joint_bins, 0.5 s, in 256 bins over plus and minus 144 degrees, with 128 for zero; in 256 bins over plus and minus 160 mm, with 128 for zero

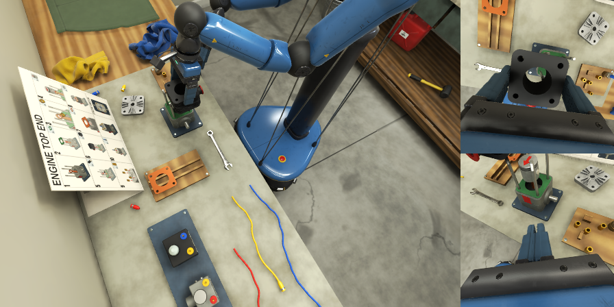R joints 8 -19 116 37 -61 129, 453 -148 128, 62 44 -64, 58 -82 0, 4. L joints -26 27 93 -7 -106 -156, 576 -1 227, 25 1 -97, 0 -100 -1, 86. Torso joints 824. Base. Camera 698 484 853, -22 -33 -92, -88 48 3

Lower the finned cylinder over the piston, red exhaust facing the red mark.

128 128 128 128 128 128 18 125 132 120 127 132 131 211 128 128 128 128
